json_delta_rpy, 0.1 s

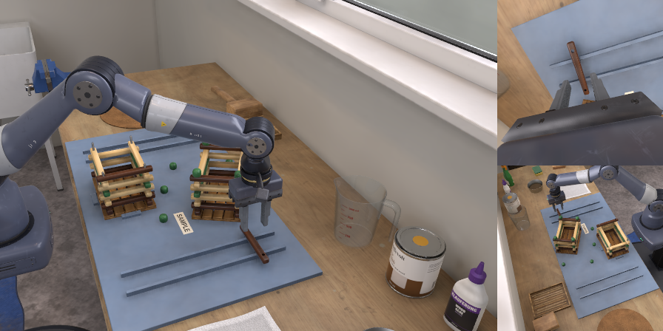R 617 -288 97, 0 0 -100, -100 -1 0, 40. Base. Camera 237 -1071 794, 36 77 -53, 91 -41 2

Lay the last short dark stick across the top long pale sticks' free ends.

{"arm": {"position": {"x": 0.4, "y": -0.1, "z": -5.7}}}
